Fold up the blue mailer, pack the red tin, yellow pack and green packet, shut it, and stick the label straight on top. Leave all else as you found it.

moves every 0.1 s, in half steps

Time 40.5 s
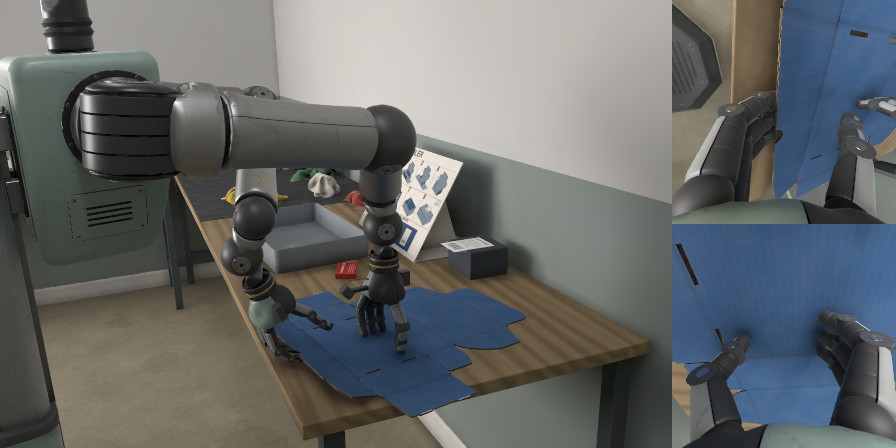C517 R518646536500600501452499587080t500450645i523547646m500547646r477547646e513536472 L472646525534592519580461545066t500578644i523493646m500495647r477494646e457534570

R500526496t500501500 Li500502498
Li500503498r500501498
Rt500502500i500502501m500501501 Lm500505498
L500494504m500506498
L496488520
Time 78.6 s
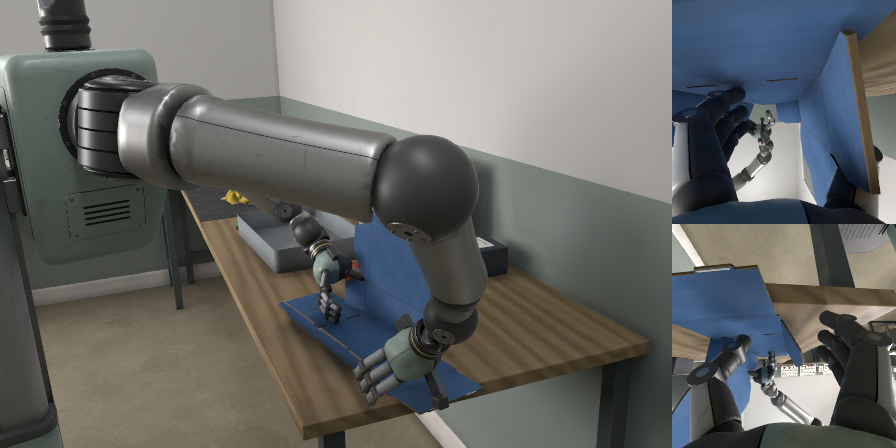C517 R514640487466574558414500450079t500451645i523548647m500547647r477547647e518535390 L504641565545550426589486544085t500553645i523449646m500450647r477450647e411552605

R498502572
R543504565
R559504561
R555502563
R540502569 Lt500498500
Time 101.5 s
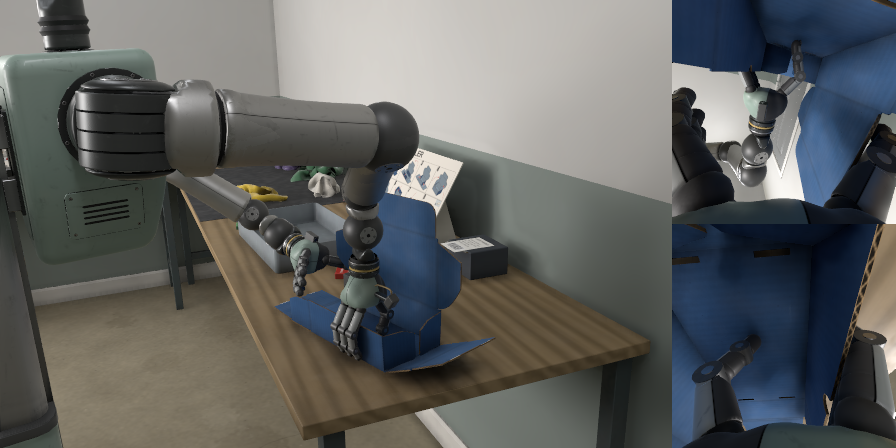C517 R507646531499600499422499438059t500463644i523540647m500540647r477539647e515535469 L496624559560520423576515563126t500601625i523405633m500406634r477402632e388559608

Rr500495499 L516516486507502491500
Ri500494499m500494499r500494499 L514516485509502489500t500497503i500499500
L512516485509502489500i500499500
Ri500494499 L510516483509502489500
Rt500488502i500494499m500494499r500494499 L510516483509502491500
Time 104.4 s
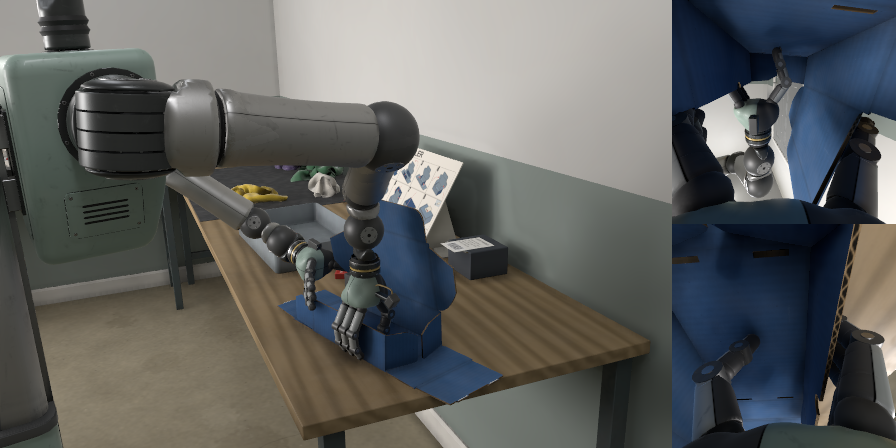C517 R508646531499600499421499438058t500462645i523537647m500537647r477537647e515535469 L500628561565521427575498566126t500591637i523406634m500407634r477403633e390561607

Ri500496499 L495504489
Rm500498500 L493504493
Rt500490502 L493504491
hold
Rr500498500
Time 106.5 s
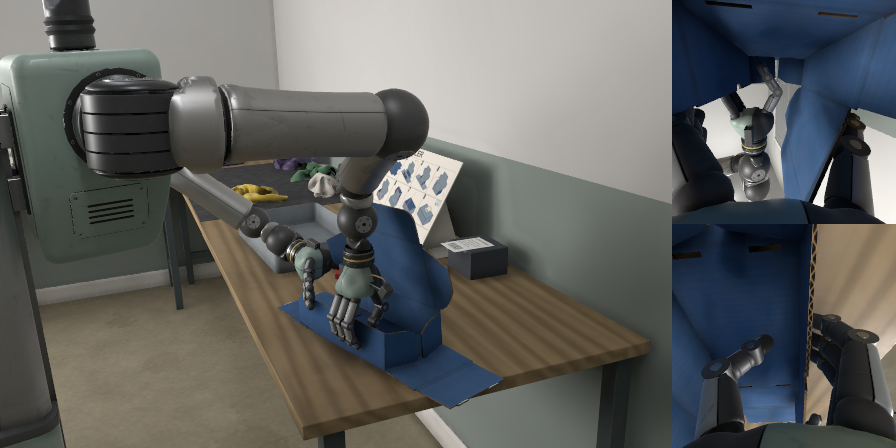C517 R505638529500600500420500440035t500478642i523531646m500530646r477530646e517529466 L499628561565521427575496566126t500579644i523406634m500407634r477403633e389561607

R489410487t500486503i500505501m500505501
R495444491500502502500i500503500r500502500
Rm500501500
R498500498i500500499 Lt500493503
Ri500499500 Lt500491504
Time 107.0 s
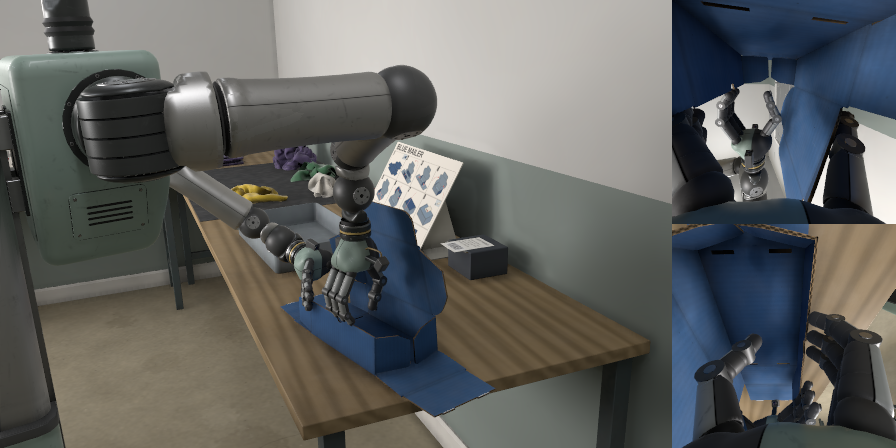C517 R504626528499600501419500441053t500464645i523535647m500535647r477534647e519522463 L499628561564521426576497565126t500574647i523405633m500407634r477403633e389561607

R498498498 L498498498500500500500t500489504
Lt500488505i500505504
Lt500489504i500506504
Li501506504
R500500496
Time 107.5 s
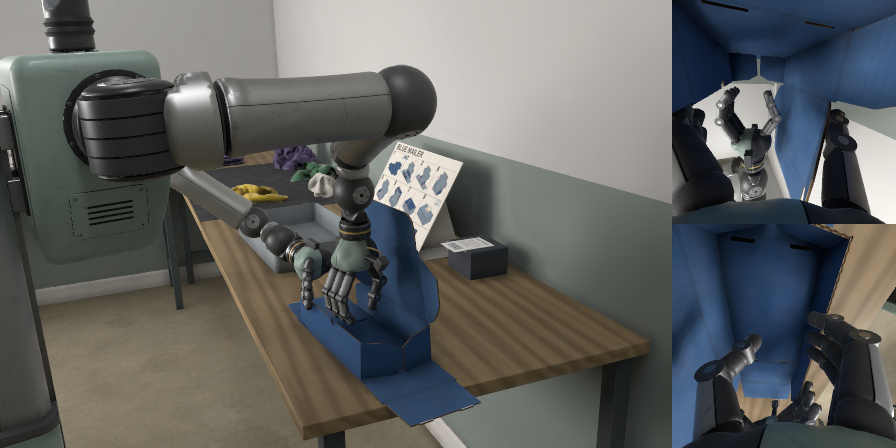C517 R504626528499600500419500441053t500464645i523534647m500535647r477534647e519522463 L498628561564521426576498565126t500564651i523406634m500407634r477403633e389561607

hold
R504486482506508503500 L500504498
R510458451515524508500 L500508498502502496500
R521442420522540515500 L500510496
R533452405530550520500 L500510496504500496500t500495502
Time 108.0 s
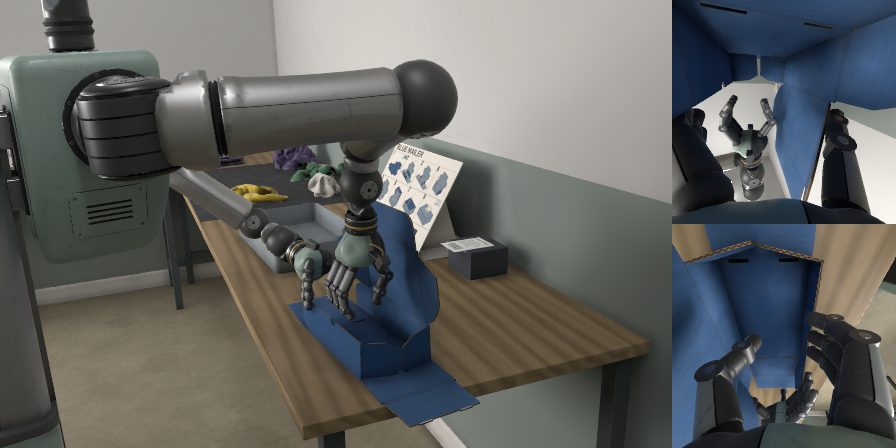C517 R506619519495599511411500455053t500464645i523534647m500535647r477534647e525520444 L499628561564520426576497565126t500564651i523406634m500407634r477403633e389561607

R538466402532556522500 Lt500491503
R538472402531558524500 Lt500488503
R541480408529556526500e465520317 L498508498t500486504
R552492415527554531500e450518343 Li500507505
R563508423524550539500
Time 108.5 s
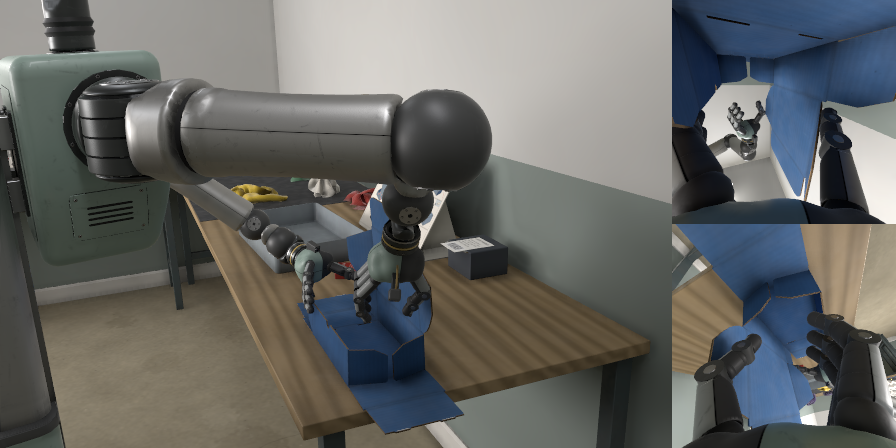C517 R518612495487589543402483505053t500464645i523534647m500535647r477534647e520526393 L499629560564521426576496565126t500555653i523407635m500407634r477403633e390561607

R574526434521544543500
R581538441519540546500
R582540449517538548500
R580542449515538548500
R578542451515536548500
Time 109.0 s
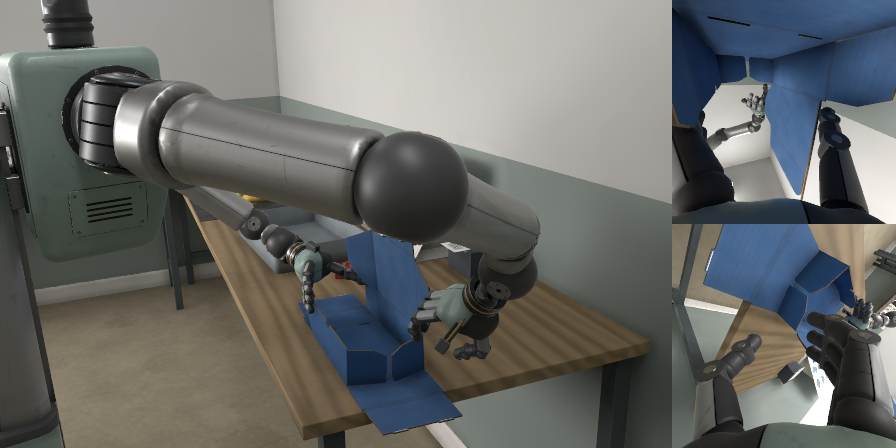C517 R540621479472571565427441534053t500464645i523534647m500535647r477534647e513533382 L499629560564521426576496565126t500554654i523408636m500407634r477403633e390561606

R563532459514530538500
R531516477506516519500
hold
hold
R496498502500500498500
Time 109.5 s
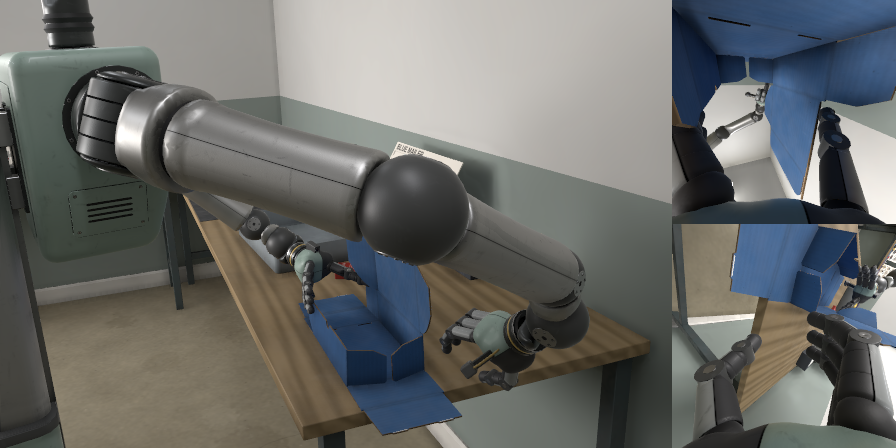C517 R548626474469562572444427539053t500464645i523534647m500535647r477534647e513538384 L499629560564521426576496565126t500554654i523408636m500407634r477403633e390561606

hold
hold
hold
hold
hold
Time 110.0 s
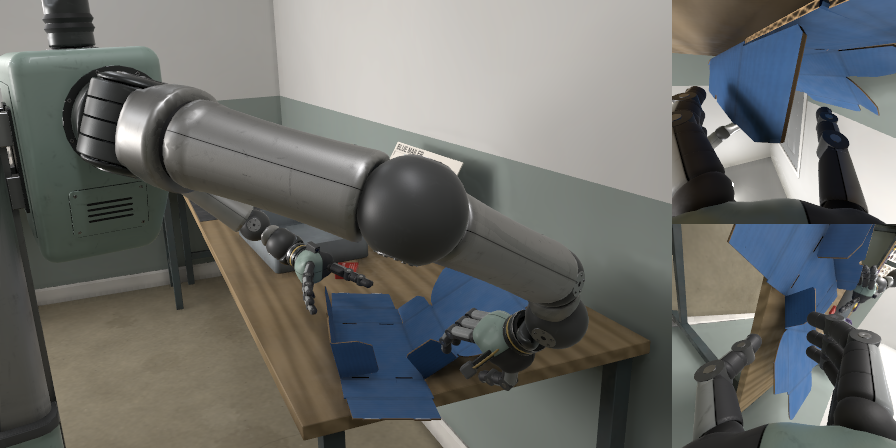C517 R548626474470562573444427539053t500464645i523534647m500535647r477534647e513538383 L499629560564521426576495565126t500550654i523412638m500407634r477403633e390561606

hold
hold
hold
hold
R498458496t500502500i500498500m500498500r500498500 L477482524t500512497i500504503r500499499
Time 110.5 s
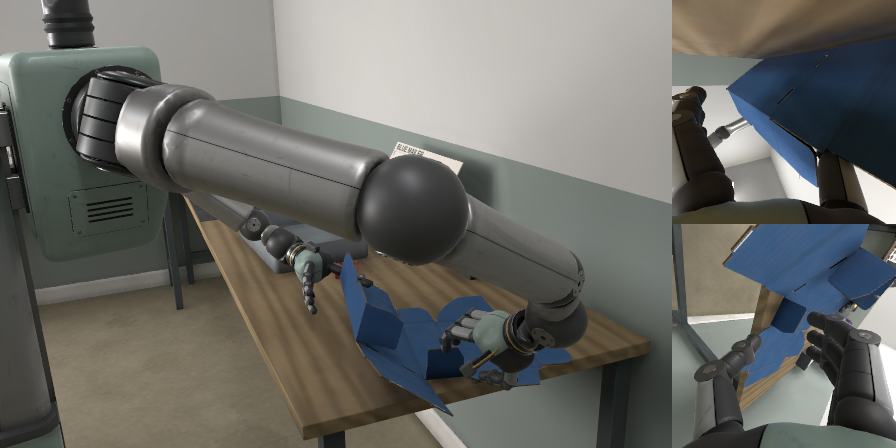C517 R548626474470562573444427539053t500464645i523534647m500535647r477534647e513538383 L499629560564521426576495565126t500550654i523412638m500407634r477403633e390561606

R499418492t500505500i500495500m500495500r500495500 L456468547t500520490i500508504m500504502r500504501
R492404497498496498500i500495500 L447460558t500516491i500511506m500507505r500507504
R483408508494492495500t500505500i500495500m500495500r500494500 L449462559498500502500t500507492i500512506m500510507r500510506
R466426532489480493500t500502500i500499500m500499500r500499500 L471470563491498509500t500501495i500511504m500511507r500511507
R452448553483470488500t500507499i500496499m500496499r500496499 L497482564482494518500t500496498i500510503m500512508r500511508
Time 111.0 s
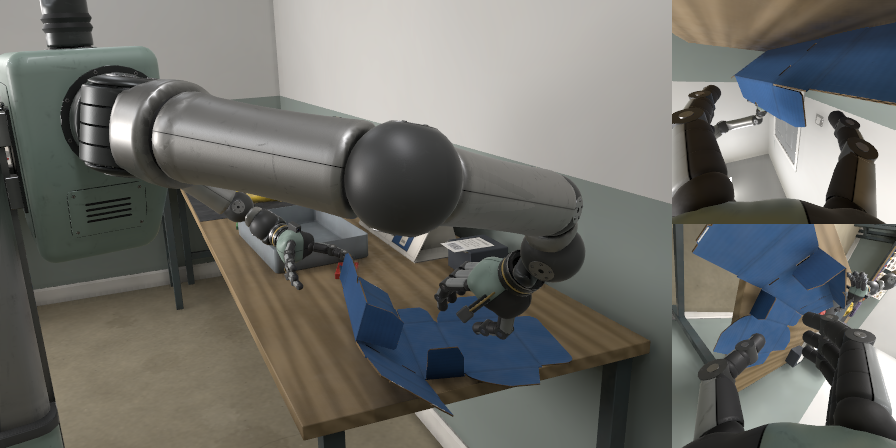C517 R544604475467566568438431537043t500469645i523529647m500530647r477529647e512529379 L488620575564521426575499566126t500564646i523425645m500415640r477412638e379553610

R444464568480464484500t500502500i500498500m500498500r500498500 L522498557475492525500t500494499i500509501m500512506r500511507
R441474572478462481500t500503500e545468578 L539508545473492527500t500494500i500509501m500512505r500511507
R437478573478462481500t500508498i500495499m500495499r500495499e542462591 L546510540473490527500t500495500i500510500m500512502r500512504
R435478571478462483500t500501500i500499500m500499500r500499500 L546510538472490529500i500511500m500510501r500512503
R433478571478462483500t500499500 L546510538472490531500t500497500i500511500m500510500r500511501
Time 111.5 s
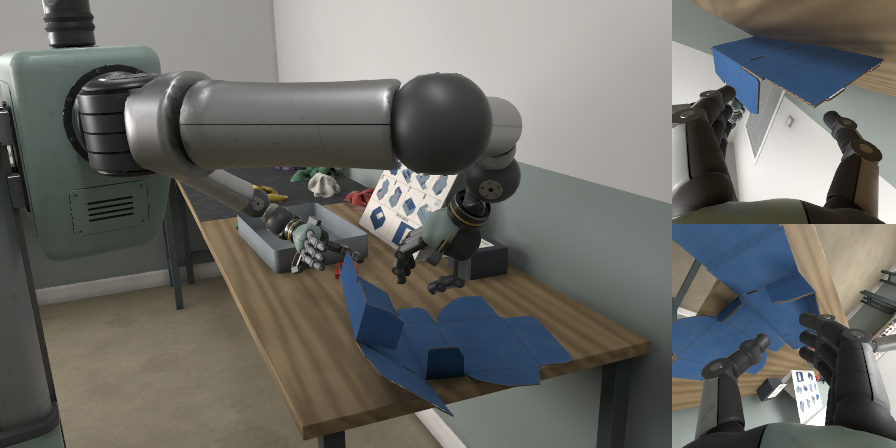C517 R529597494461583540417449524033t500475644i523525646m500525646r477525646e522520400 L498622589565519427566534567106t500557645i523440647m500433647r477429647e390558608

R435482573478462481500 L546510540474490529500t500497500i500505500m500510500r500510500
R439492575478464481500r500501500 L546510540474490529500i500505500m500511500r500510500
R443500576478464481500e505456652 L546512538474490529500t500497500m500510500r500510500
R456512565482468484500e492454638 L540510533477490526500i500503500m500504500r500510500
R465518556485474486500e484470621 L535506528479492522500t500502500m500504500r500504500e588516452
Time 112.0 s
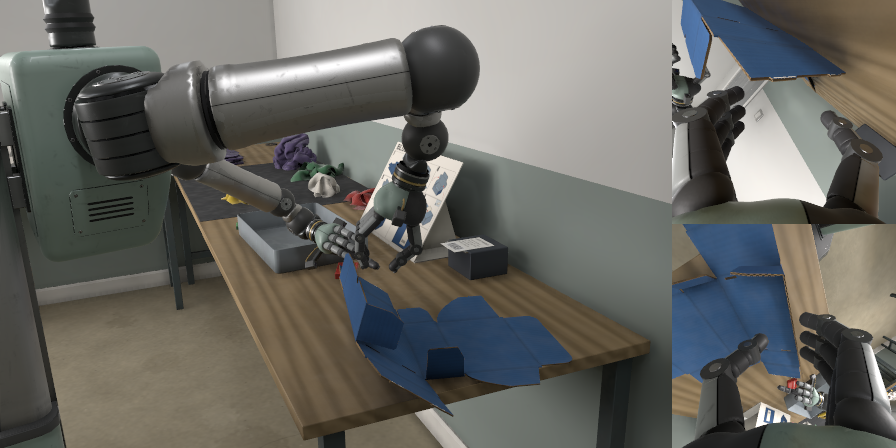C517 R514597514467594509406467502037t500472645i523526647m500526647r477526647e526509435 L510626600567518428546566559088t500553645i523448647m500447647r477445647e411562600

R468524547487478490500 L528504521484494518500t500501500r500504500
R470536533491484493500 L515500508493496509500t500499500
R474550519494490495500 Lt500499500i500502500
R477556507 L496496496t500492500i500505500m500504500r500505500
R480554500500498498500 L496496496500500500500t500500499i500501500m500499500r500499500
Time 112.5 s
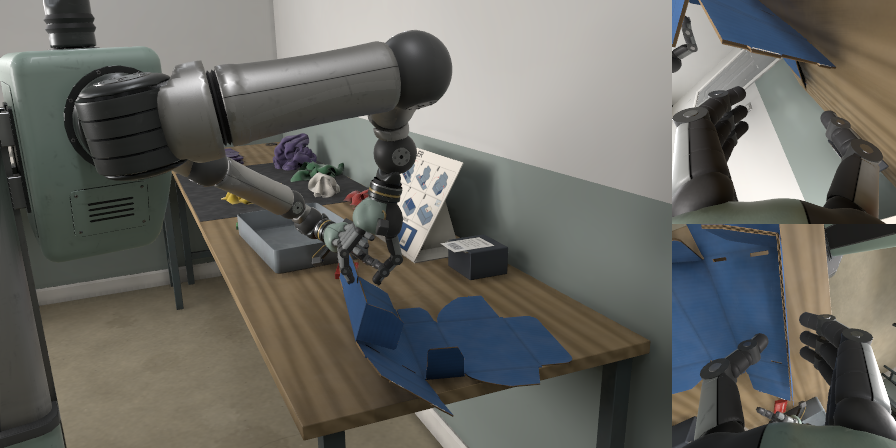C517 R507608522472596498404472492037t500472645i523526647m500526647r477526647e522512454 L515627603567518428539574555086t500553645i523450647m500450647r477449647e422564593

R483556494 L497496494t500495500i500502500m500502500r500502500
R485552494 Lt500502500i500498500m500498500r500499500
R490530497 Lt500501500i500498500
hold
hold
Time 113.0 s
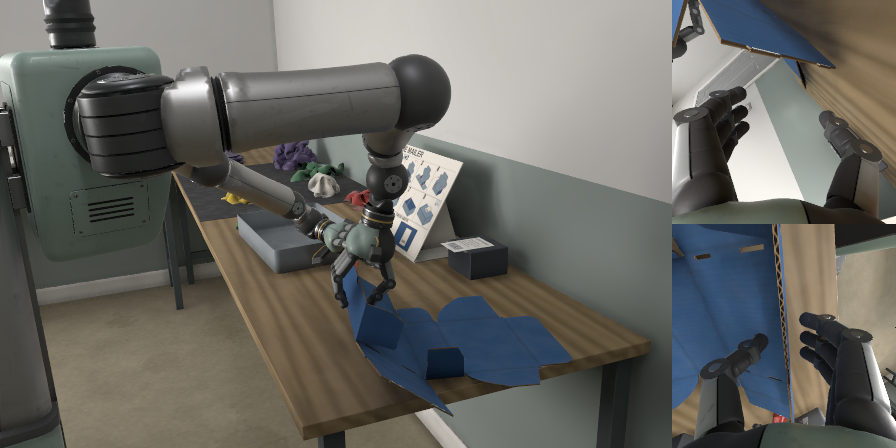C517 R504618522473596498404473492037t500472645i523526647m500526647r477526647e522519455 L515627603567518428539574555085t500552645i523450647m500449647r477450647e423565592

hold
hold
hold
R500498496
R499496494
hold
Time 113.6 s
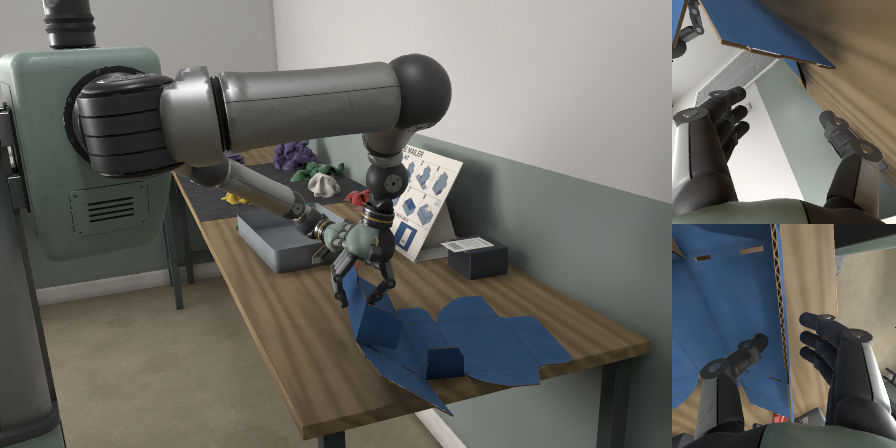C517 R504618522473596498404473492037t500472645i523526647m500526647r477526647e522519455 L515627603567518428539574555085t500552645i523450647m500449647r477450647e423565592

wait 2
R498498496t500502500i500497500m500497500r500497500
R499498494t500504500i500495500m500495500r500495500
Rm500495500
R498498496500502500500t500504500i500495500m500495500r500495500
Rt500504500i500495500m500495500r500495500
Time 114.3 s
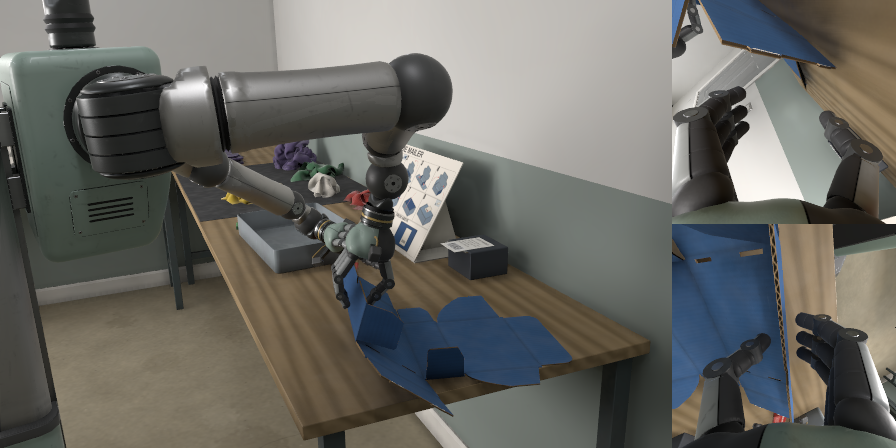C517 R504618521473596498404473492029t500475645i523521647m500522647r477521647e523519454 L515627603567518428539574555085t500552645i523450647m500449647r477450647e423565592

Rt500504500i500495500m500495500r500495500
Rt500504500i500495500m500495500r500495500
Rt500504500i500495500m500495500r500495500
Rt500504500i500495500m500495500r500495500
Rt500504500i500495500m500495500r500495500
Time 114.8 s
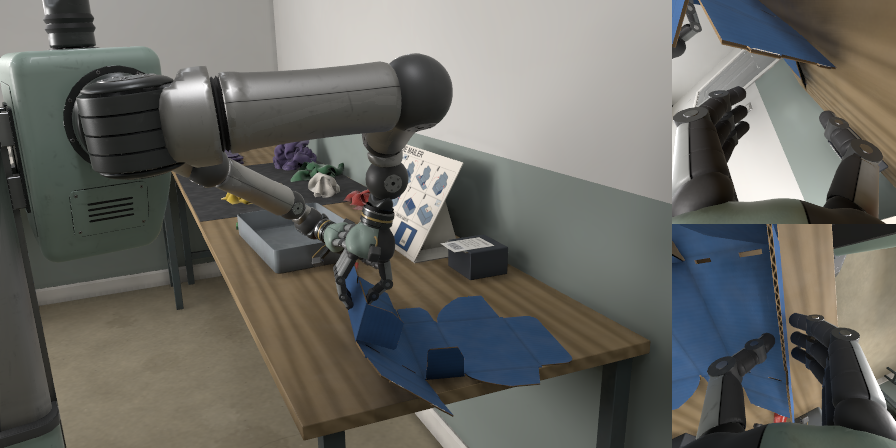C517 R504618521473596498404473493016t500481644i523514647m500515647r477514647e523519454 L515627603567518428539574555085t500552645i523450647m500449647r477450647e423565592

Rt500504500i500495500m500495500r500495500
R496500498500498498500t500504501i500495500m500495500r500495500
R486510500501494490500t500504501i500495500m500495500r500495500
R475518503504492480500t500504500i500495500m500495500r500495500
R470524503505490476500t500505500i500495500m500495500r500495500
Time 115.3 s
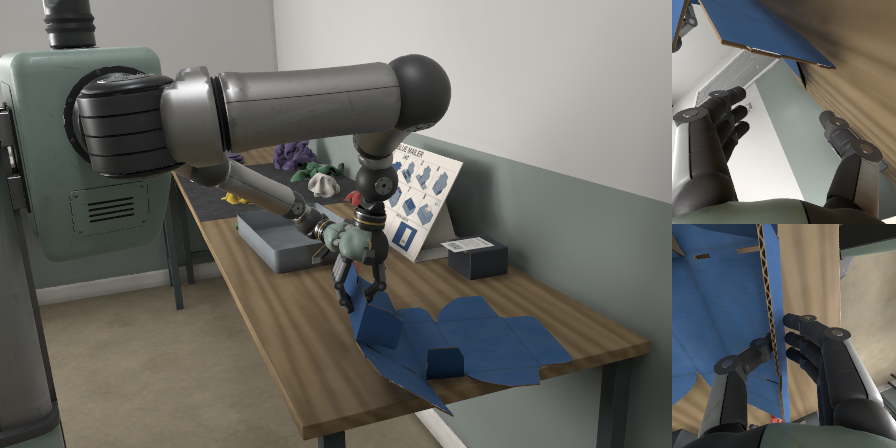C517 R501620522480598498403480489004t500486645i523507647m500508647r477508647e522519456 L515627603567518428539574555085t500552645i523450647m500449647r477450647e423565592

R470524501503488474500t500501500i500499500m500499500r500499500
R474526501503488474500t500508497i500496498m500496498r500497498e488498535
R476526501505490476500t500518491i500490495m500491496r500492496
R478528499507490477500t500527484i500484492m500486493r500487493
R478530497507488477500i500484492
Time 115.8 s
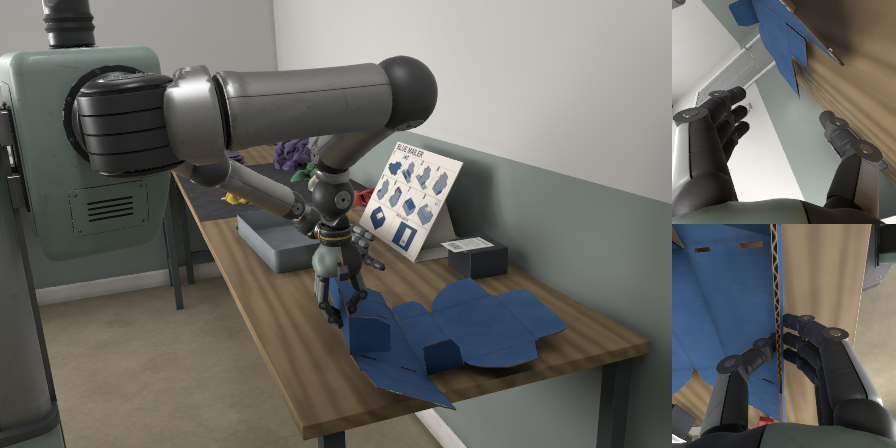C517 R495628523503600501402503479000t500489644i523506646m500505646r477504645e519520464 L515627603567518428539574555085t500552645i523450647m500449647r477450647e424565591

R480532498507488477500m500486493r500488494
R482530498507488475500t500524486
R484532498507488475500i500485493
R484532498507490477500
R488532497508490479500
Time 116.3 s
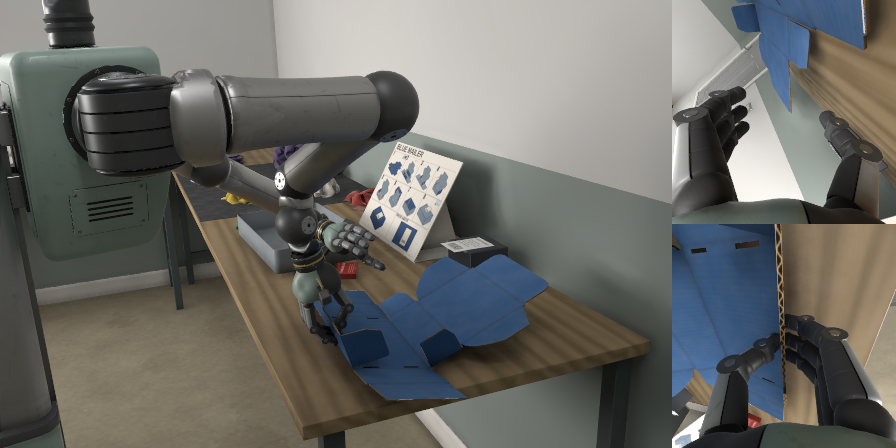C517 R491637523525597508409526469000t500490644i523506646m500505646r477503645e514525473 L515627603567518428539574555085t500552645i523450647m500449647r477450647e424565591

R490530497508488479500
R496516500506488487500
R500504502502488496500 L497494494
R502498500500488500500
R502498500500490500500
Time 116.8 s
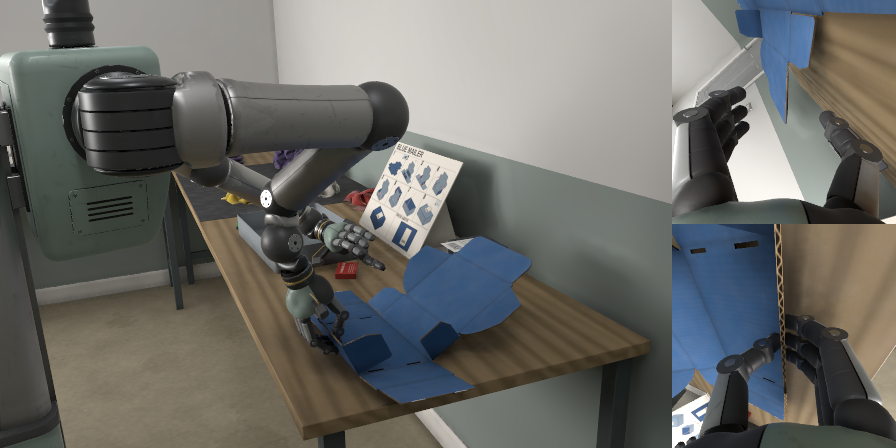C517 R490641524533593515415536461000t500490644i523506646m500505646r477504645e511528476 L515627603567518428539574555085t500552645i523450647m500449647r477450647e423565592

R502498500502494500500
hold
Rr500487493
hold
L499498490
L518506466500500502500
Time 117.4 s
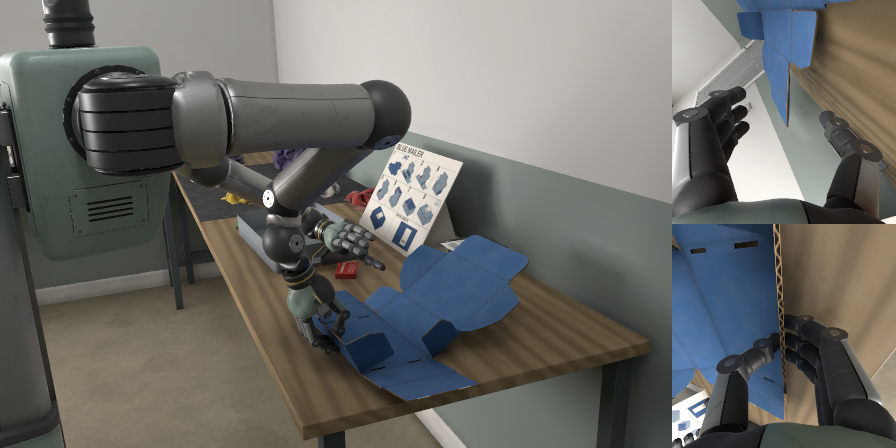C517 R491641524532593516416536459000t500490644i523505646m500505646r477504645e512528476 L515627603567518428539574555085t500552645i523450647m500449647r477450647e424565591

L535514440498502504500e539518460
L544518429498504504500e547528441
L543516428498504504500e537526444
R498498498 L534510431
L527506439
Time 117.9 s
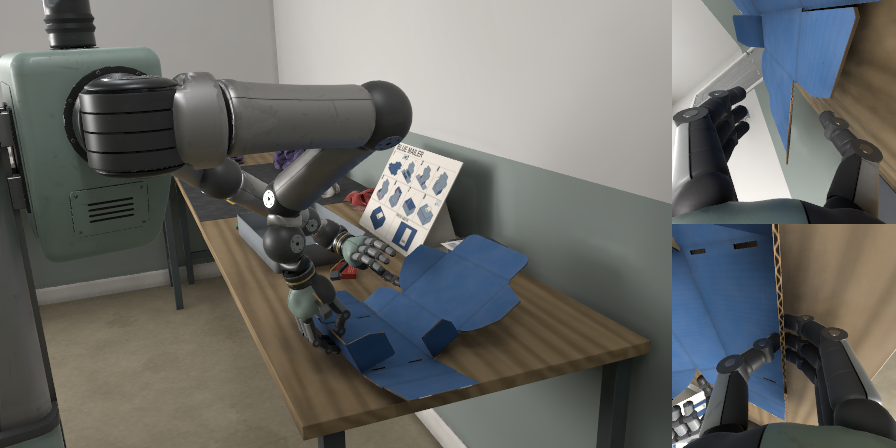C517 R491641524532593516416536459000t500490644i523505646m500505646r477504645e512528476 L526632586564519426538577552085t500552645i523450647m500449647r477449647e431570582

L521500442500500500500
L521496442
L521494442
L516494446502500498500
L502490462505504493500
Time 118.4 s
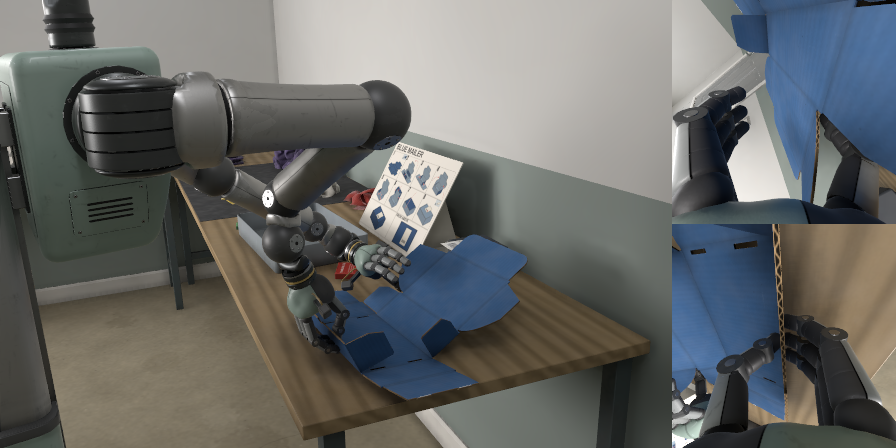C517 R491641524532593516416536459000t500490644i523505646m500505646r477504645e512528476 L533632572564518426539576552085t500552645i523450647m500449647r477449647e427569586

L488484481507508489500
Rt500523487r500486493 L489486493505506491500
hold
L496496496500500500500
hold
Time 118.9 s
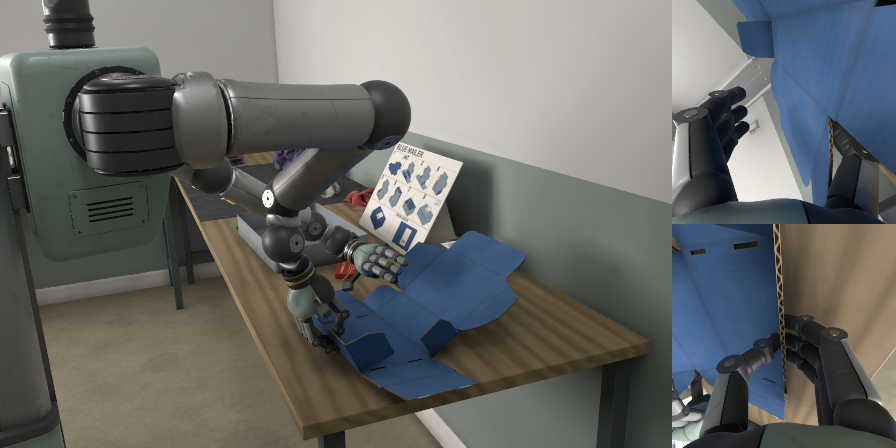C517 R491641524532593516416536459000t500490644i523505646m500505646r477504645e512528476 L531630569563517424545572553086t500552645i523450647m500449647r477449647e425568588

L498496498
hold
hold
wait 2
L496496496
Rr500485492 L496494496
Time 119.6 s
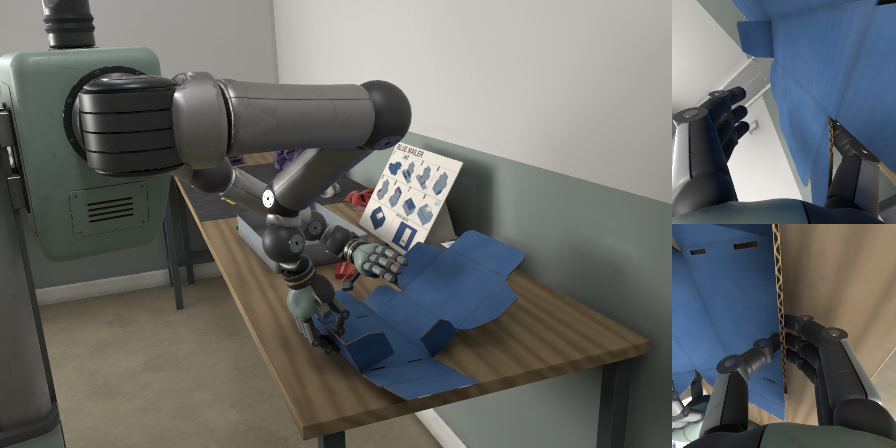C517 R491641524532593516416536459000t500490644i523505646m500505646r477504645e512528476 L531630569563517424545572553086t500552645i523450647m500449647r477449647e425568589

hold
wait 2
Rt500513494i500492497m500492497r500491496
Rt500501500i500499500m500499500r500499500
Rt500499500i500501500m500501500r500501500
hold
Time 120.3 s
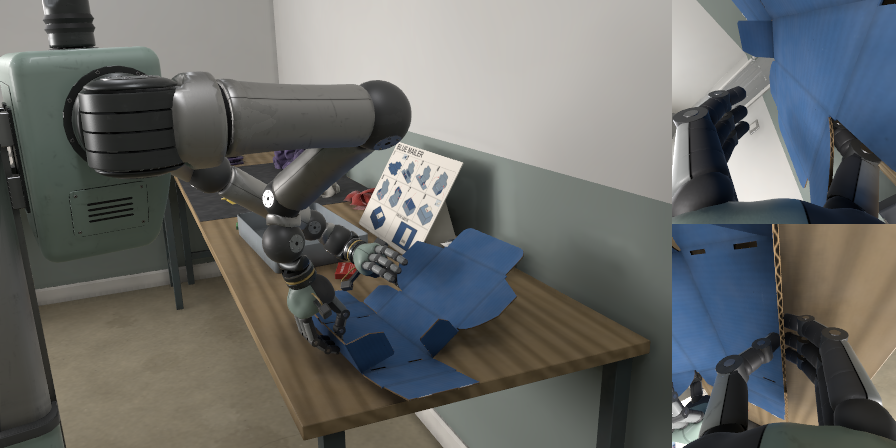C517 R491641524532593516416536459001t500488645i523507647m500506647r477505646e512528476 L531630569563517424545572553086t500552645i523450647m500449647r477449647e424567589

Rt500500499i500501499m500501499r500501499
Rt500500499
Rt500496500i500505500m500505500r500504500
Rt500490500i500511500m500511500r500511501
Rt500486500i500513500m500514500r500514501
Rt500486501i500514501m500515501r500516501
Rt500487501i500513501m500514501r500514501
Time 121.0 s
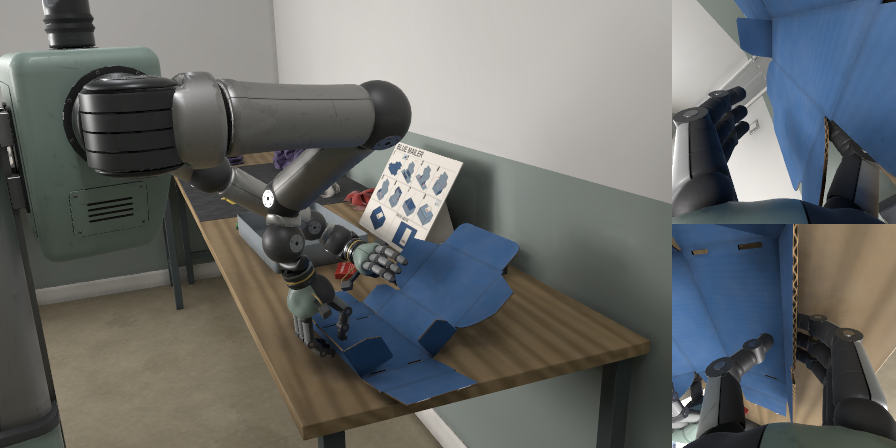C517 R491641524532593516416536459025t500476644i523519646m500519646r477518646e512528476 L531630569563517424545572553086t500552645i523450647m500449647r477449647e424567589

Rt500488500i500513500m500513500r500514500
Rt500487500i500513500m500512500r500513500
Rt500487500i500512500m500512500r500513500
Rt500489500i500511500m500511500r500511500
Rt500493500
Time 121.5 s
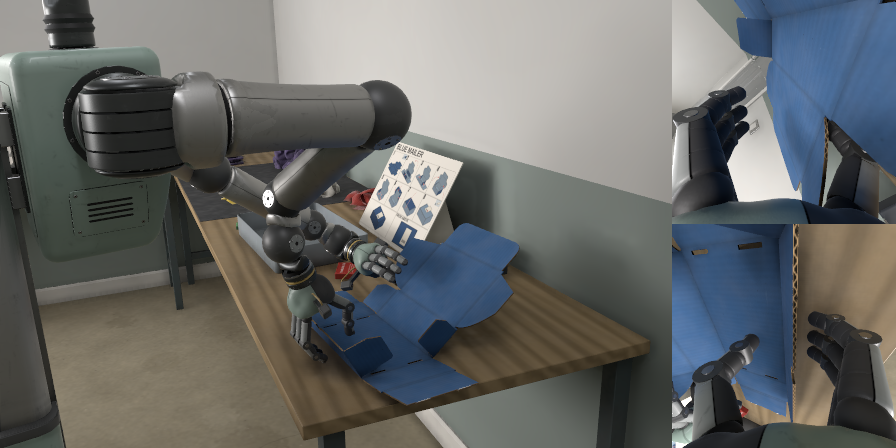C517 R491641524532593516416536459060t500460645i523537647m500537647r477537647e512528476 L531630569563517424545572553086t500552645i523450647m500449647r477449647e424567589

Rt500497500
hold
hold
hold
R494488495
R487464490e502472502
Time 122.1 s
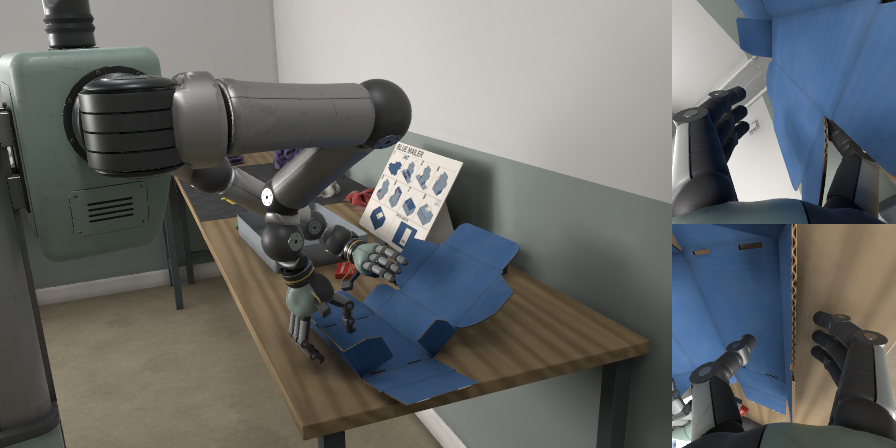C517 R490639524532593517416536459066t500457645i523541647m500541647r477541647e512527476 L531630569563517424545572553086t500552645i523450647m500449647r477449647e424568589

R485442490498500502500e500456500
R489434493497502506500e507452489 L496496496
R514440500492504515500
R558452517485506528500
R591472533482506536500
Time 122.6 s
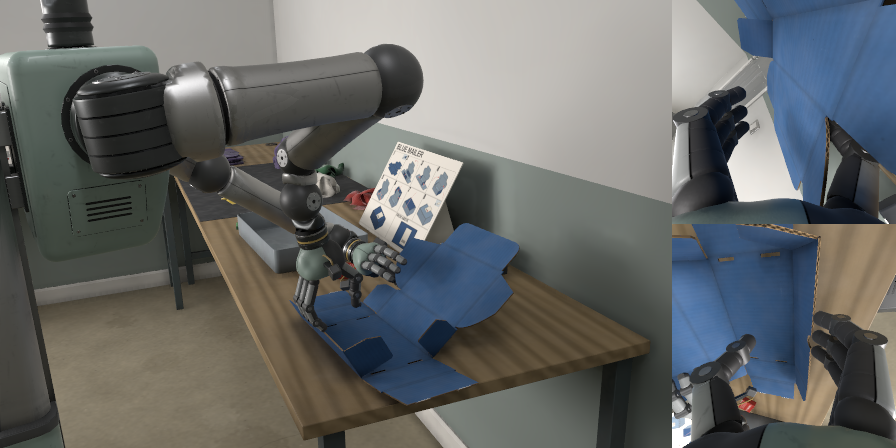C517 R496625525518598508411520459067t500457645i523541647m500541647r477541647e516516469 L531630569563517424545572553086t500552645i523450647m500449647r477449647e424567589

R604494540486504535500
R590522539491502527500
R560552525494500515500
R529570511497498508500
R510572503
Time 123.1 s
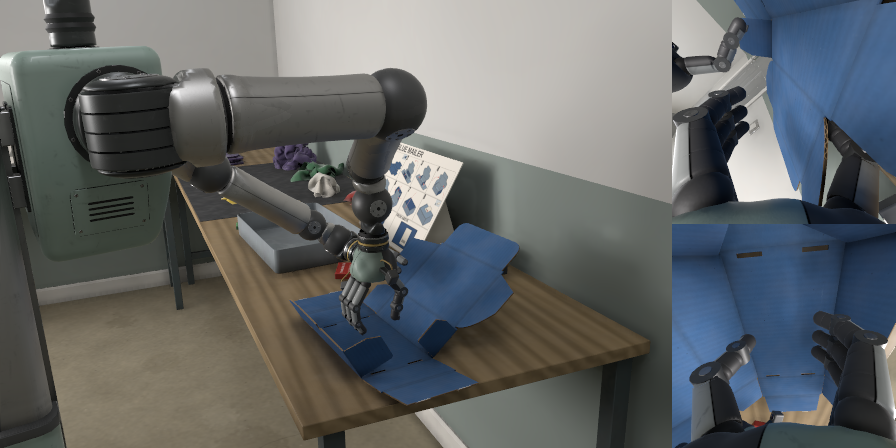C517 R513636533500600500409500459067t500457645i523541647m500541647r477541647e516523469 L531630569563517424545572553086t500552645i523450647m500449647r477449647e424567589

R502560498
R498548496e490532517
R498538498e490524515
R498528498
R498522498
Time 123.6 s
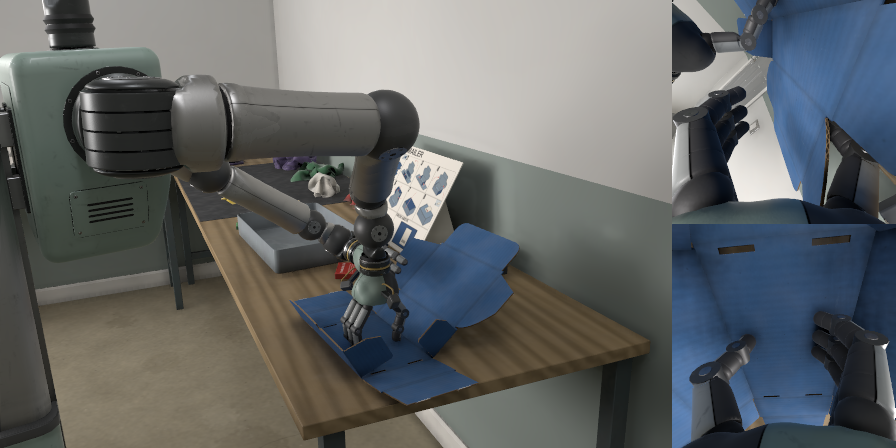C517 R513646533500600500409500459067t500457645i523541646m500541646r477541646e514531472 L531630569563517424545572553086t500552645i523450647m500449647r477449647e424567590

R498528496
R498532496
Rt500501500
R498532496i500499501
hold
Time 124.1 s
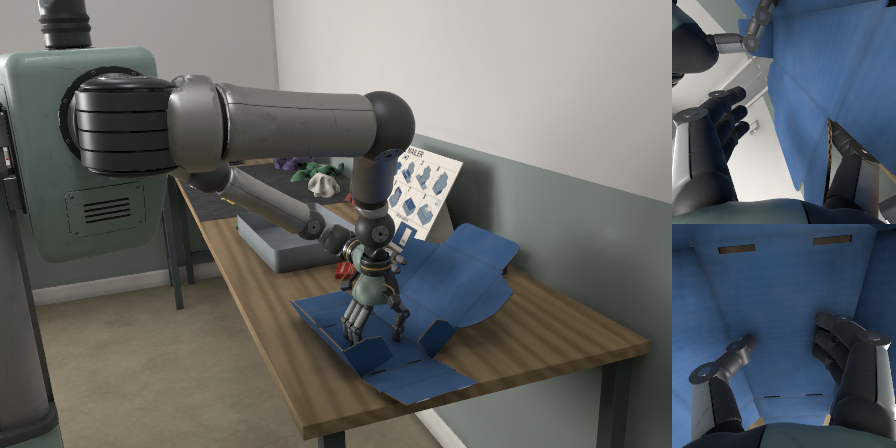C517 R513646533499600500409499459067t500457644i523542646m500542646r477542646e514532472 L531630569563517424545572553086t500552645i523450647m500449647r477449647e425568589

Rm500499501r500499501
Ri500498502 L490492497505502493500
Rt500500501m500498502 L467480492517508474500
L445470488524514463500
Ri500497502r500498502 L436466482524518463500
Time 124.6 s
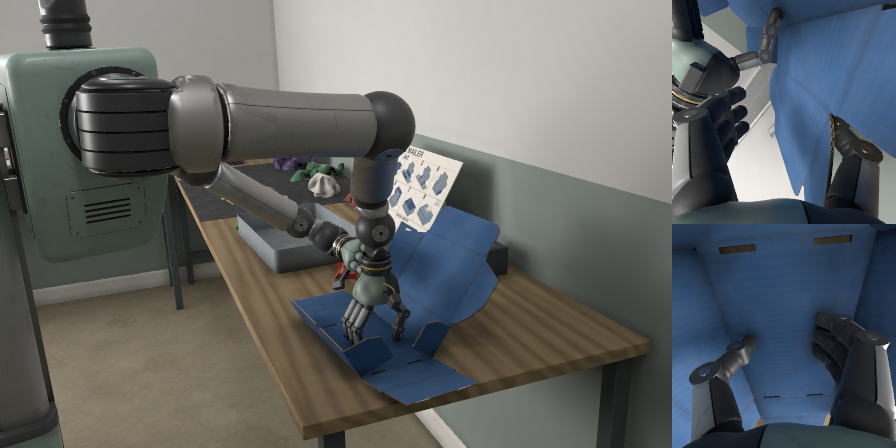C517 R513646533499600500409499459067t500458645i523542646m500542646r477542646e514532473 L522625567560515422561554558086t500553645i523450647m500449647r477449647e417565596

L438472481524522467500
Rr500498501 L448486482528524471500
R496534496m500498501r500498501 L465500486531524475500
Ri500497501 L481510494537524476500
L490516497541524477500e536450504
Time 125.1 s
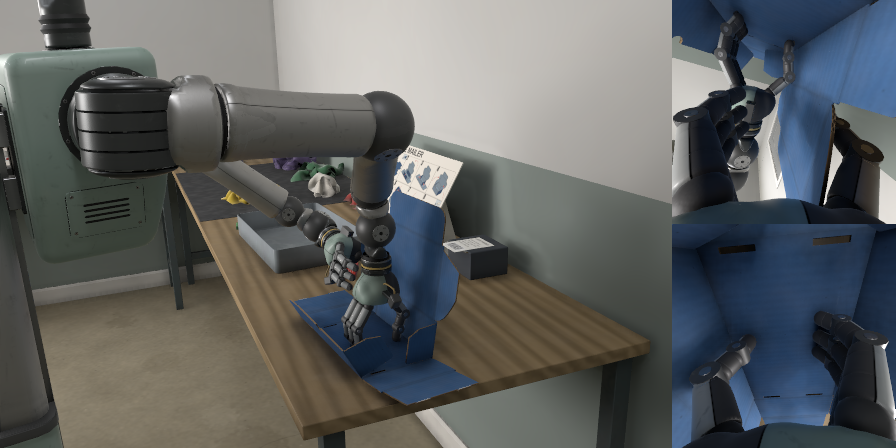C517 R513646533499600500409499459067t500457645i523542647m500542647r477542647e514532473 L511624563548526416583518553087t500553645i523450647m500449647r477449647e413555603

Rm500497501 L494520497543522479500
Rr500497501 L494520497543522479500t500498500
L492522497543524479500
Rt500500501 L494528499536520482500
L494540497523512491500e513498493
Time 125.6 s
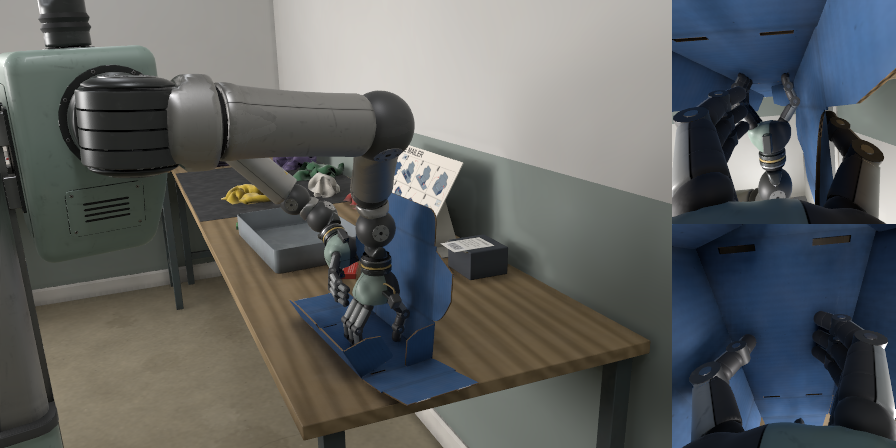C517 R513646533499600500409499459067t500457645i523541647m500541647r477541647e513532473 L509631563539547421592484536086t500553645i523450647m500449647r477449647e421542604

Ri500497501 L494548497513506495500e509524489
L496546498t500498500e506532487
Rr500497500 L498538498e506530487
Rm500497500 L500528498e505524489
Ri500497500 L500524498t500497500e505520489
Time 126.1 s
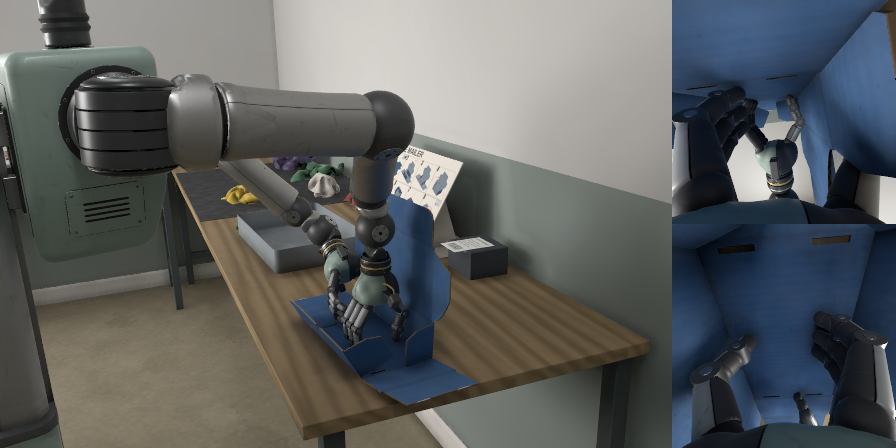C517 R513646533499600500409499459067t500457645i523541647m500541647r477541647e513532473 L509640563538549422592482534087t500553645i523449646m500449647r477449647e423548601

L500528500e505522489
L500532500e503524488
Le501520492
Rt500502500i500498501m500499501r500499501
Li500500502
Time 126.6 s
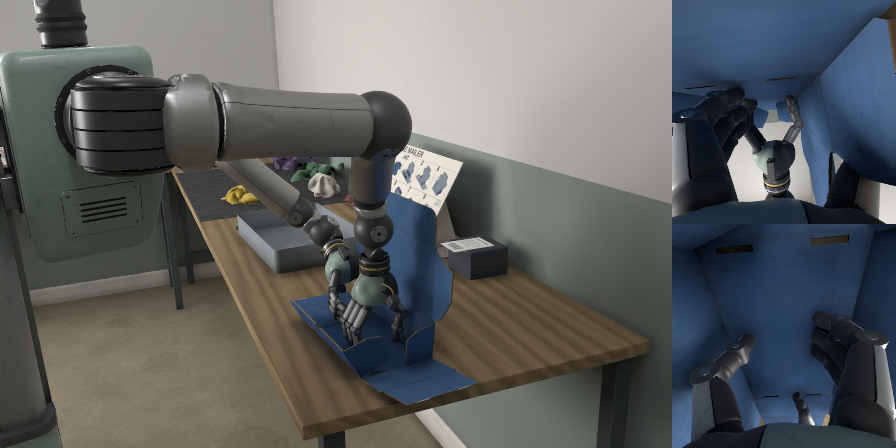C517 R513646533499600500409500459067t500456645i523540646m500540646r477540646e513532473 L509641563537550421593484534086t500553645i523449645m500449647r477449647e424550599

Rt500503500
R498520496i500496501m500496501r500496501 Lt500497501
R494492495t500505500i500495501m500495501r500495501
R493462493500502496500i500495500m500495500r500495500 Li500501502
R493432491500504498500t500505500i500497500
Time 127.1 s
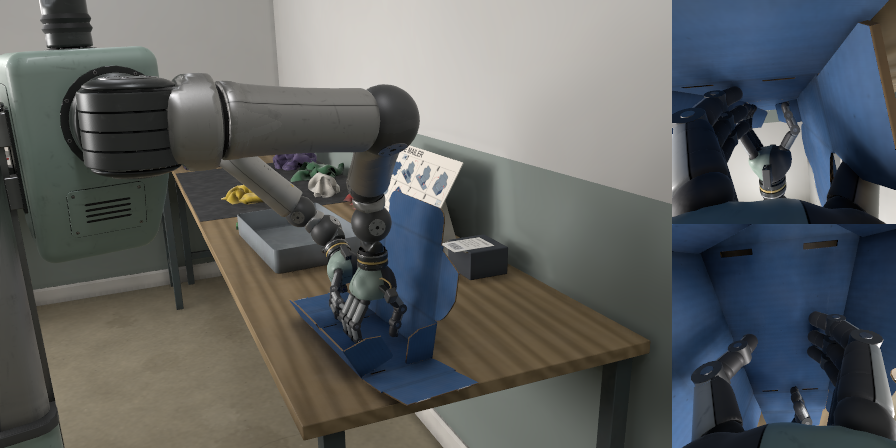C517 R512641532500600500408500460058t500460645i523536647m500535647r477535647e515529471 L510641563536550421593485534086t500553645i523446646m500449647r477449647e424549600

R492416481500510500500t500505500 Li500504503
R494408465500522500500t500509498i500495499m500495499r500495499 Lt500497500
R498412445506536503500t500501500i500499500m500499500r500499500e535444420 Lt500496500i500504502
R509432423517546510500t500501500r500501500 Li500504502
R519456406526550515500m500502501e544484326
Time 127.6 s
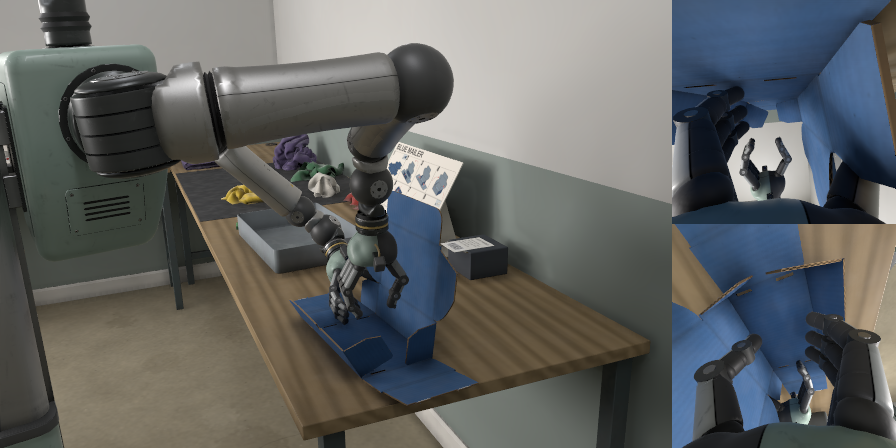C517 R512620518497600509401498489051t500464645i523533646m500533646r477534646e523516451 L509641563536550421593485533086t500552645i523448647m500449647r477449647e424549599

R524480400534552518500i500501500e527506304
R525494404536550518500i500501500m500501500e503526299 Li500505501
R525500404536548518500e479538294
R527502402538548520500e451538299
R530512401537546526500
